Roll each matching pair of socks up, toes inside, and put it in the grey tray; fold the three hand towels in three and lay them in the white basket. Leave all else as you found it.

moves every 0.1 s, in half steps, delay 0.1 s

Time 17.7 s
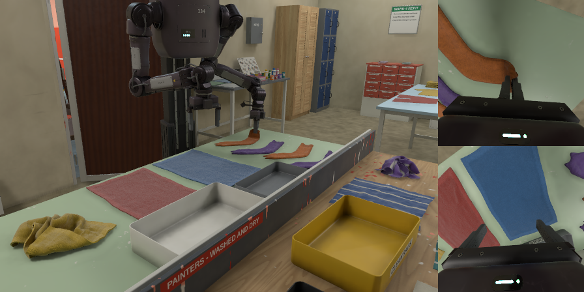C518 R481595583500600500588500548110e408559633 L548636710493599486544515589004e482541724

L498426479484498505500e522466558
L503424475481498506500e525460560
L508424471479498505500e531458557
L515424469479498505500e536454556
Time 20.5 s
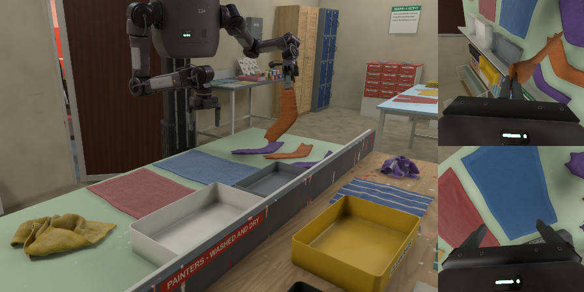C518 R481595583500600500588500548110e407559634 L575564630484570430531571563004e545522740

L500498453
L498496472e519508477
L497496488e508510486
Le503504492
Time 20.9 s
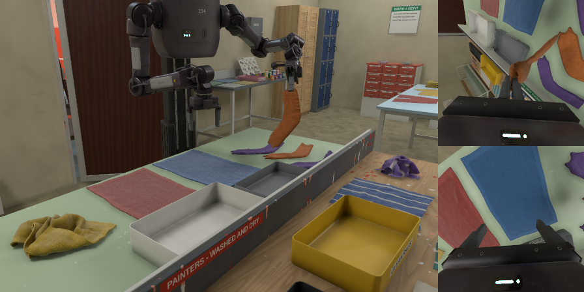C518 R481595583500600500588500548110e407559634 L576564618485570430531571563004e554521733

hold
hold
hold
hold
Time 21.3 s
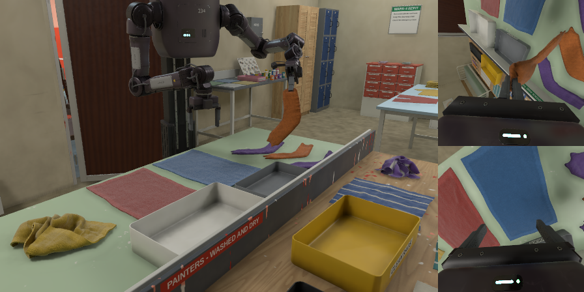C518 R481595584500600500588500548110e407558634 L576563618485570430531571563004e554522733

hold
hold
hold
hold
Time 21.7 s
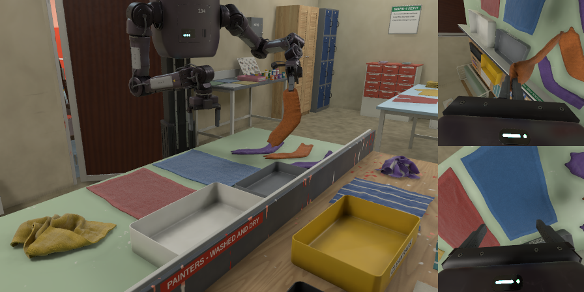C518 R481595583500600500588500548110e407558634 L576563618485570430531571563004e554522733

hold
hold
hold
hold
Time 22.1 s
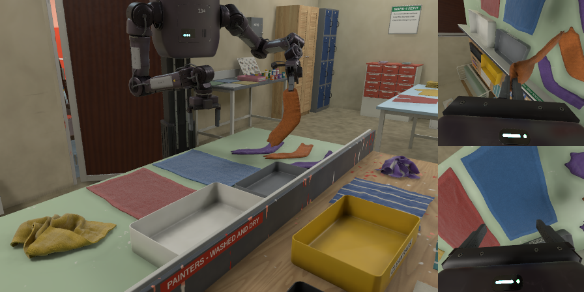C518 R481595583500600500588500548110e407558634 L576563618485570430531571563004e554522733

hold
hold
hold
hold
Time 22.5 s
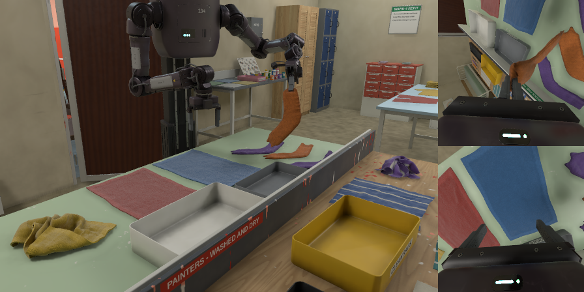C518 R481595583500600500588500548110e407558634 L576563618485570430531571563004e554522733

hold
hold
hold
hold
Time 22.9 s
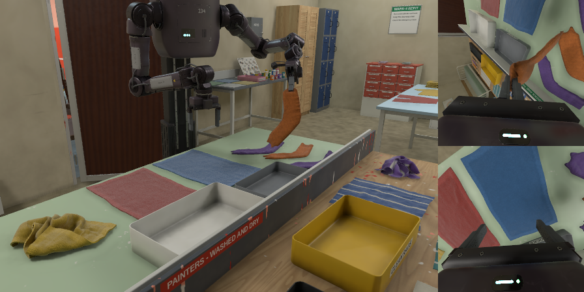C518 R481595583500600500588500548110e407558634 L576563618485570430531571563004e554522733

hold
hold
hold
hold
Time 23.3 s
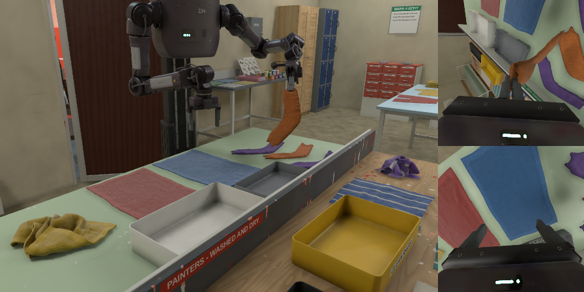C518 R481595583500600500588500548110e407558634 L576563618485570430531571563004e554522733

hold
hold
hold
hold
hold
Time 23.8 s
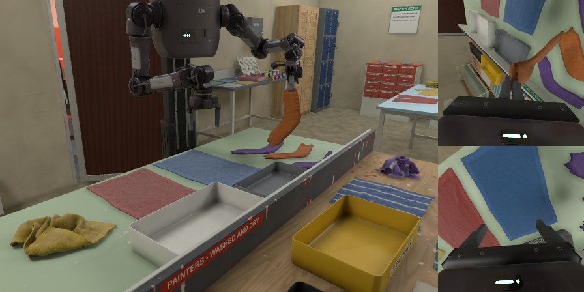C518 R481595583500600500588500548110e407558634 L576563618485570430531571563004e554522733

hold
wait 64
L490508493
L485520484502500501500
L482536480
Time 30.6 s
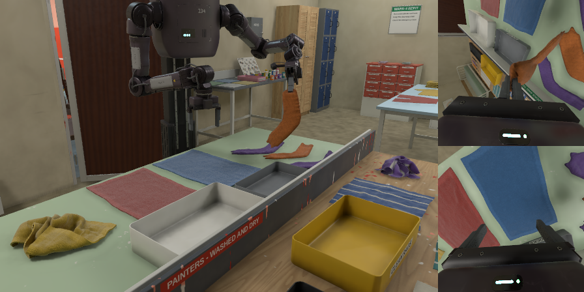C518 R481595583500600500588500548110e407558634 L575565617484570430531571563004e554522733

L483546483500500503500
L491552496503502502500
L500554510504502501500
L512556524506502499500
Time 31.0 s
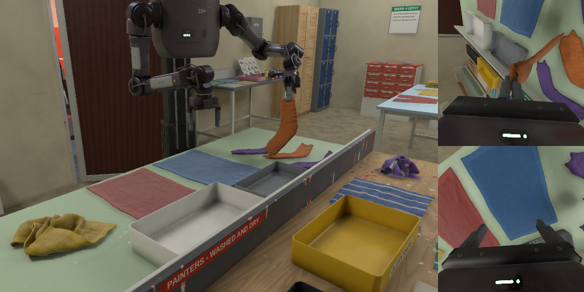C518 R481595583500600500588500548110e407558634 L573576614483571432531570565004e555524730

L521554535507502500500
L523552539507502500500
L525552538507502500500
L526550536507502500500
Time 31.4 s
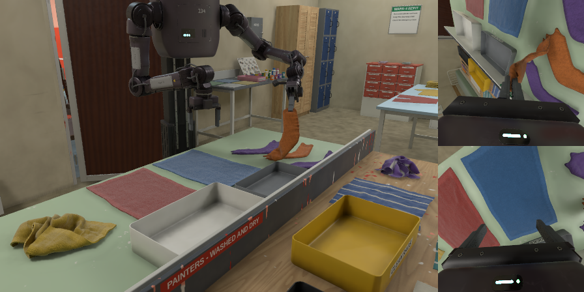C518 R481595583500600500588500548110e407558634 L578588621481574435531567568004e555524730

L527546537507502500500
L527546537508504499500
L529544538507502497500
L529544538506502499500e516490492
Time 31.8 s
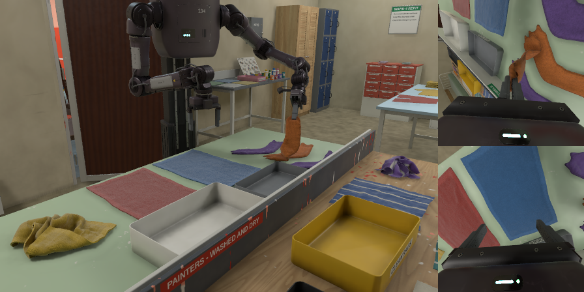C518 R481595583500600500588500548110e407558634 L585599629480578440533563570004e557523729

L529544541507502500500
L531544539508502499500
L529544538508502499500
L528544540508502499500
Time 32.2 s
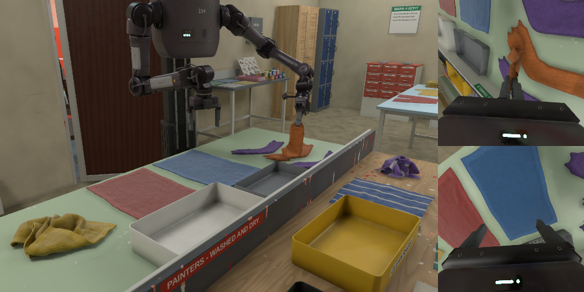C518 R481595583500600500588500548110e407559634 L592610638479581445534559573004e560521727

L528544543510502497500
L527544542511500495500
L527544542512500497500
L527546542512500497500
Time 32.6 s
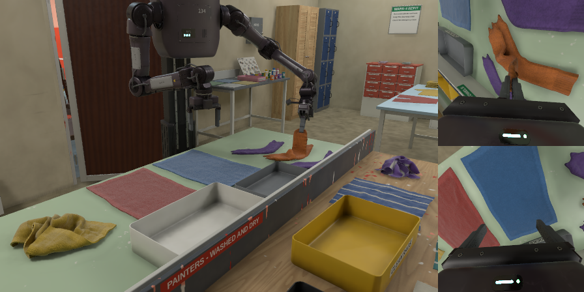C518 R481595583500600500588500548110e407559634 L598620647480585451536553577004e563522723

L528544543514502495500
L527544542514502495500
L527544542514500495500
L523540539511500495500
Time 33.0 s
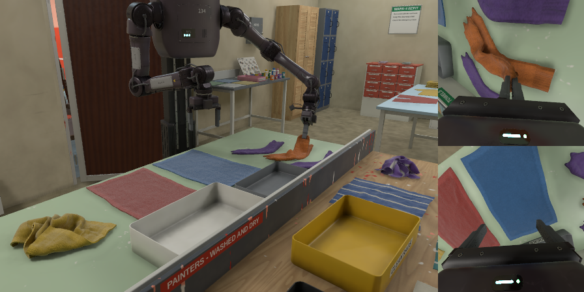C518 R481595583500600500588500548110e407559634 L605631656482590459538544581004e565524716

L519534536510500497500
L513524527508500496500
L508514516505500496500
L503506510
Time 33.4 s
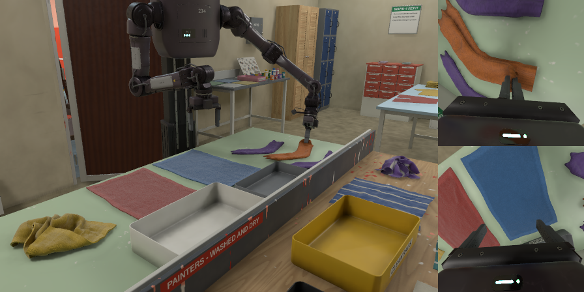C518 R481595583500600500588500548110e407559634 L610638662484592465539538584004e566527710

hold
hold
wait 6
L496496505503500500500
L499498509506500499500
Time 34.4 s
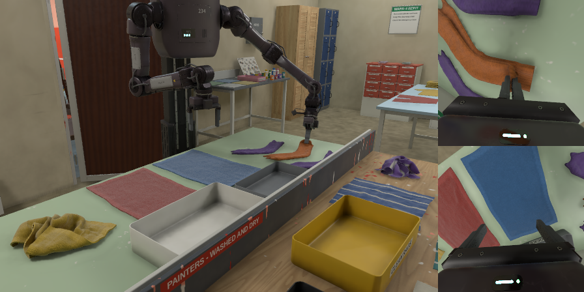C518 R481595583500600500588500548110e407559634 L610638663484593466539538584004e566527709

L499498514507500497500
L500498517508500496500
L501498516507500497500
L500498510504502498500
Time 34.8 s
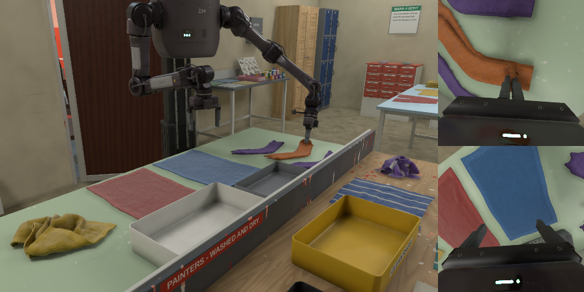C518 R481595583500600500588500548110e407559634 L611638666486594470540533586004e567526710

hold
L496498502
hold
hold
L498494503500500500540
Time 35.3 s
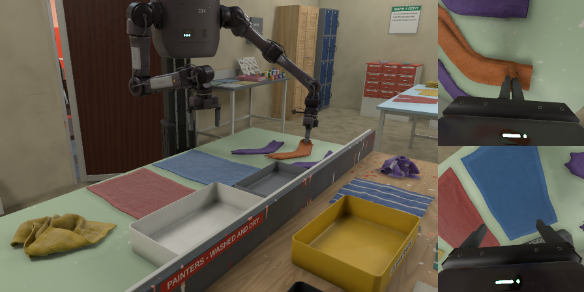C518 R481595583500600500588500548110e407559634 L611639667486595472541531586004e567526710

L498492503501500498540
L498490503504498498540
L498488503504498498540
L498486503505500496540
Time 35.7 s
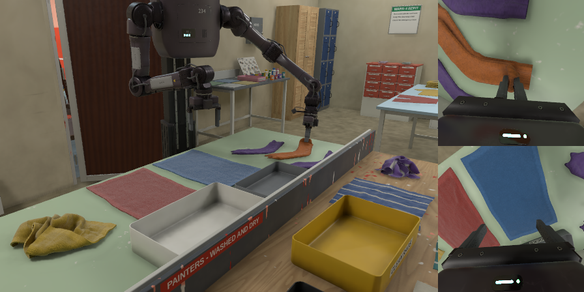C518 R481595583500600500588500548110e407559634 L611637667487596474541529587019e567525712

L498486503505500496540
L498488503507500497531
L498490503507500497500
L498492503505500496500
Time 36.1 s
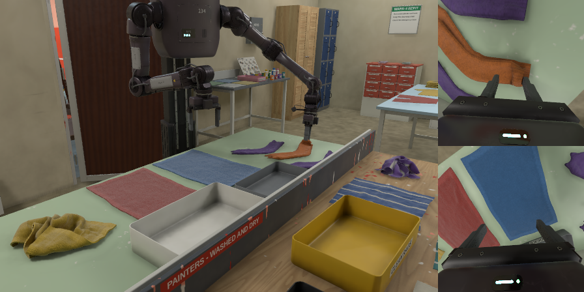C518 R481595583500600500588500548110e407559634 L611635668489597478541524588059e567523714

L498494503504500498500
L496494502503500500500
L496496502501500498500
L496498502501500498500
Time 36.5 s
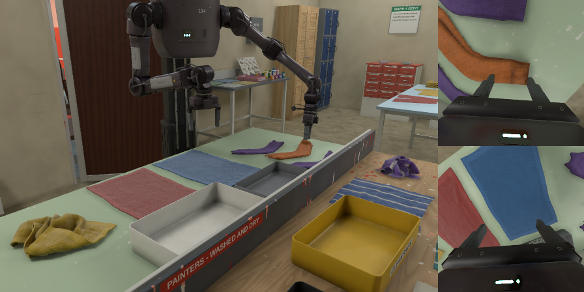C518 R481595583500600500588500548110e407559634 L611634668491598481541521588072e567523715

hold
hold
hold
L499502502
L499506504501500498500
